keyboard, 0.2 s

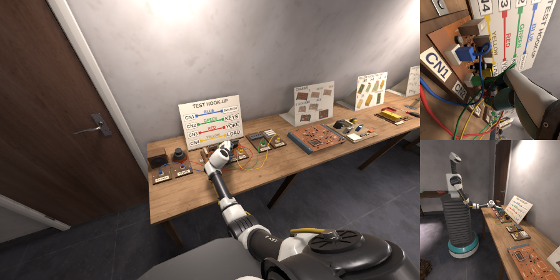R 133 636 570, 66 69 29, -30 -11 95, 0, tips 13 38 125, 16 59 126, 7 45 63, -10 42 56, -22 42 51. Base. Head -20 42. Camera 694, 0 68 73, 100 0 0

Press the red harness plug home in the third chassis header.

> f1 i1 e1
